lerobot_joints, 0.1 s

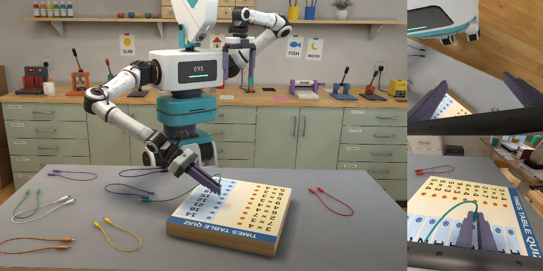R joints 70 57 -94 87 -73 12 -31, 641 -225 106, 66 53 -53, 62 -78 0, 10. L joints 140 38 -93 116 -42 98 -100, 277 129 412, 0 0 -100, 0 100 0, 128. Torso joints 376. Base. Camera 1597 -873 660, -81 50 -30, 53 85 1
{"right_j1.pos": 70.0, "right_j2.pos": 57.2, "right_j3.pos": -94.0, "right_j4.pos": 86.7, "right_j5.pos": -72.6, "right_j6.pos": 12.5, "right_j7.pos": -30.5, "right_grip.pos": 8, "left_j1.pos": 140.3, "left_j2.pos": 38.3, "left_j3.pos": -92.8, "left_j4.pos": 116.2, "left_j5.pos": -41.8, "left_j6.pos": 97.6, "left_j7.pos": -99.7, "left_grip.pos": 100, "t1.pos": 375.9, "forward.pos": 0.0, "left.pos": 0.0, "turn_left.pos": 0.0}

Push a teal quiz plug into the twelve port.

{"right_j1.pos": 68.9, "right_j2.pos": 57.0, "right_j3.pos": -93.5, "right_j4.pos": 86.4, "right_j5.pos": -72.3, "right_j6.pos": 12.1, "right_j7.pos": -31.5, "right_grip.pos": 0, "left_j1.pos": 140.3, "left_j2.pos": 38.3, "left_j3.pos": -92.8, "left_j4.pos": 116.2, "left_j5.pos": -41.8, "left_j6.pos": 97.6, "left_j7.pos": -99.7, "left_grip.pos": 100, "t1.pos": 375.9, "forward.pos": 0.0, "left.pos": 0.0, "turn_left.pos": 0.0}
